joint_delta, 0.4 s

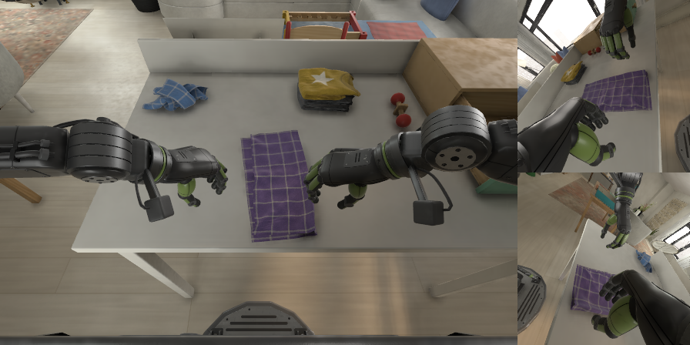R joints 85 68 -88 136 88 -51 -4, 337 -132 960, 1 0 -100, 33 94 0, 35, tips 15 22 124, 21 72 125, 4 72 126, -13 73 122, -27 75 109. L joints 99 58 -107 139 62 -49 42, 355 111 949, -1 -1 -100, -65 76 0, 35, tips 15 -22 124, 21 -72 126, 4 -72 125, -13 -72 121, -27 -75 109. Torso joints 417. Base. Head 0 54. Camera 104 8 1376, 58 -1 -81, 0 -100 1

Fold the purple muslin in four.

R524488476490506503504499t500500500m500500500r500499500 L500504498492508508485500t500500500i500500500m500500500r500500500l500500500 B445446500
